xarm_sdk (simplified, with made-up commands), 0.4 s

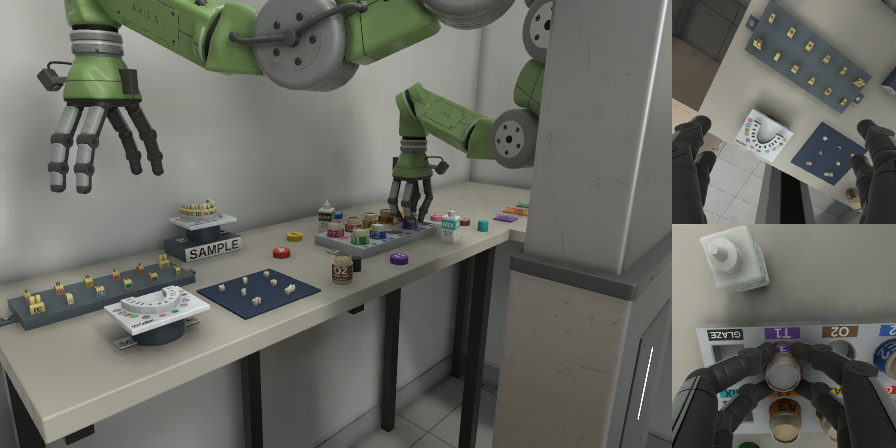R 360 -280 48, 0 0 -100, 0 100 0, 11, tips 19 -14 145, 18 13 145, -18 14 145, -18 -15 146. L 403 352 207, -1 0 -100, 52 -85 0, 126, tips 18 74 147, 18 -74 147, -18 -74 147, -18 74 147. Base. Camera -251 579 304, 68 -69 -26, -71 -71 1
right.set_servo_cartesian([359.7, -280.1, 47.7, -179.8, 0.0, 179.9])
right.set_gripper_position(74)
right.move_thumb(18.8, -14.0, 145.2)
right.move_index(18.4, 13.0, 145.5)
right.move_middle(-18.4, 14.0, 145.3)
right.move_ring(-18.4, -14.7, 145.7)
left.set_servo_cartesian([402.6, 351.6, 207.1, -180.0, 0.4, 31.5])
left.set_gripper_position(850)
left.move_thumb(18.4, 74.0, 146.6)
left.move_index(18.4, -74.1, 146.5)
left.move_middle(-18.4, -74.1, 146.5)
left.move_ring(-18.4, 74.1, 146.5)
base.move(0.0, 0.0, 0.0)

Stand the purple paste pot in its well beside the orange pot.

right.set_servo_cartesian([359.4, -280.3, 39.2, -179.8, 0.1, 179.9])
right.set_gripper_position(0)
right.move_thumb(18.8, -12.5, 144.2)
right.move_index(18.4, 8.5, 142.9)
right.move_middle(-18.4, 9.0, 142.7)
right.move_ring(-18.4, -8.1, 143.0)
left.set_servo_cartesian([402.0, 351.9, 207.3, -180.0, 0.3, 31.5])
base.move(0.1, 0.0, 0.0)
